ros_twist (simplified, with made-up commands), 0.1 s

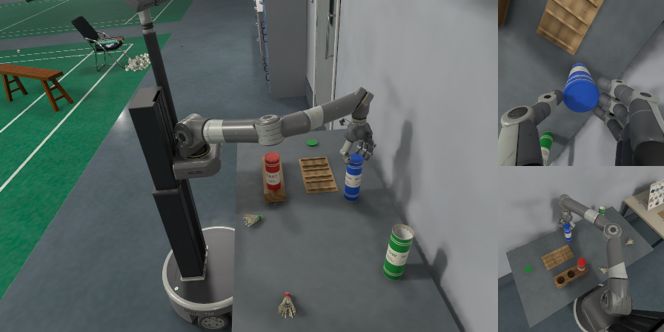R 771 -48 242, 3 2 -100, 88 47 4, 64, tips 0 -45 176, 30 37 178, 0 43 178, -30 37 178. Base. Camera 351 -1265 1133, -4 81 -59, 100 -2 -9

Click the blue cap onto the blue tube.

twist: {linear: {x: 0.000, y: 0.000, z: 0.000}, angular: {x: 0.00, y: 0.00, z: 0.00}}
gripper: {position: 0.048}
thumb: {thumb_x: 0.000, thumb_y: 0.081, thumb_z: -0.030}
index: {index_x: 0.000, index_y: -0.040, index_z: -0.010}
middle: {middle_x: 0.000, middle_y: -0.051, middle_z: -0.009}
ring: {ring_x: 0.000, ring_y: -0.040, ring_z: -0.010}
cmd_vel: {linear: {x: 0.000, y: 0.000}, angular: {z: 0.00}}
